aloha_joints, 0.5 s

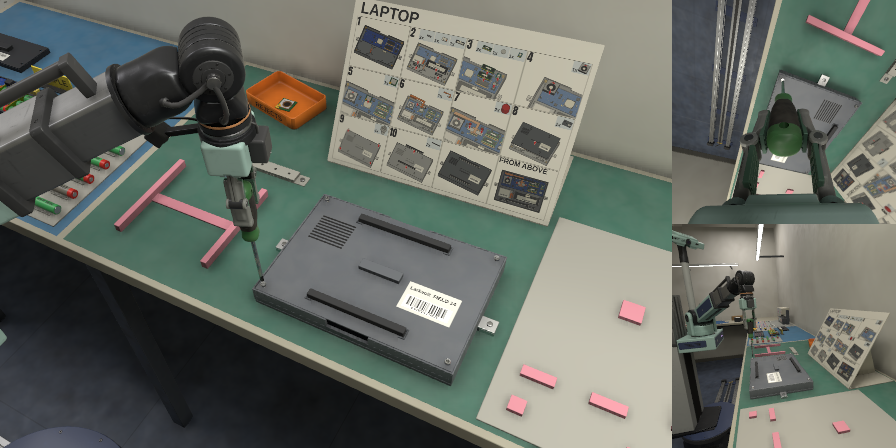R joints 51 109 63 63 0 -109 17, 397 -432 209, 0 0 -100, 93 36 0, 31. Torso joints 577. Base. Camera -59 -847 820, 58 35 -74, 46 -88 -6
[0.894, 1.908, 0.063, 0.063, 0.000, -1.906, 0.305, 0.32, 0.577, 0.000, 0.000, 0.000]

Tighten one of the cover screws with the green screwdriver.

[0.896, 1.910, 0.062, 0.062, 0.003, -1.910, -1.101, 0.22, 0.577, 0.000, 0.000, 0.000]
